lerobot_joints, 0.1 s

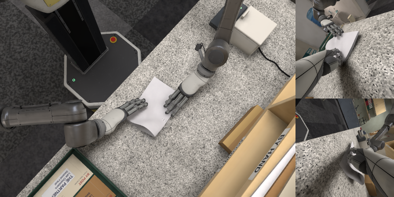R joints 3 46 -29 124 59 -54 -68, 487 -206 16, 48 9 -87, -13 99 3, 40, tips 30 105 101, 29 155 104, 5 166 110, -19 156 105. L joints 69 40 -113 81 -19 16 61, 588 49 -8, 25 -9 -96, 22 98 -3, 40, tips 30 -104 101, 29 -155 104, 5 -166 110, -19 -156 105. Torso joints 849. Camera 623 -233 953, -15 17 -97, 75 66 -1
{"right_j1.pos": 2.9, "right_j2.pos": 45.7, "right_j3.pos": -29.2, "right_j4.pos": 123.7, "right_j5.pos": 59.4, "right_j6.pos": -53.8, "right_j7.pos": -68.0, "right_grip.pos": 38, "right_thumb_x.pos": 30.5, "right_thumb_y.pos": 104.7, "right_thumb_z.pos": 101.0, "right_index_x.pos": 28.6, "right_index_y.pos": 155.2, "right_index_z.pos": 104.4, "right_middle_x.pos": 4.9, "right_middle_y.pos": 165.6, "right_middle_z.pos": 109.6, "right_ring_x.pos": -19.0, "right_ring_y.pos": 156.2, "right_ring_z.pos": 104.8, "left_j1.pos": 69.4, "left_j2.pos": 40.3, "left_j3.pos": -112.7, "left_j4.pos": 81.3, "left_j5.pos": -19.1, "left_j6.pos": 15.7, "left_j7.pos": 60.9, "left_grip.pos": 38, "left_thumb_x.pos": 30.4, "left_thumb_y.pos": -104.3, "left_thumb_z.pos": 100.9, "left_index_x.pos": 28.9, "left_index_y.pos": -154.5, "left_index_z.pos": 104.2, "left_middle_x.pos": 4.7, "left_middle_y.pos": -165.8, "left_middle_z.pos": 110.4, "left_ring_x.pos": -18.8, "left_ring_y.pos": -156.5, "left_ring_z.pos": 105.1, "t1.pos": 849.5}

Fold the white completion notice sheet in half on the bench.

{"right_j1.pos": 5.4, "right_j2.pos": 47.1, "right_j3.pos": -27.9, "right_j4.pos": 124.6, "right_j5.pos": 63.4, "right_j6.pos": -56.9, "right_j7.pos": -67.2, "right_grip.pos": 39, "right_thumb_x.pos": 30.5, "right_thumb_y.pos": 104.8, "right_thumb_z.pos": 100.7, "right_index_x.pos": 28.7, "right_index_y.pos": 155.2, "right_index_z.pos": 104.4, "right_middle_x.pos": 4.9, "right_middle_y.pos": 165.6, "right_middle_z.pos": 109.5, "right_ring_x.pos": -19.1, "right_ring_y.pos": 156.2, "right_ring_z.pos": 104.8, "left_j1.pos": 69.3, "left_j2.pos": 40.3, "left_j3.pos": -112.7, "left_j4.pos": 81.2, "left_j5.pos": -19.1, "left_j6.pos": 15.7, "left_j7.pos": 60.9, "left_grip.pos": 38, "left_thumb_x.pos": 30.8, "left_thumb_y.pos": -104.0, "left_thumb_z.pos": 101.2, "left_index_x.pos": 29.1, "left_index_y.pos": -155.3, "left_index_z.pos": 104.4, "left_middle_x.pos": 4.8, "left_middle_y.pos": -165.0, "left_middle_z.pos": 110.5, "left_ring_x.pos": -19.2, "left_ring_y.pos": -156.1, "left_ring_z.pos": 105.4, "t1.pos": 850.0}
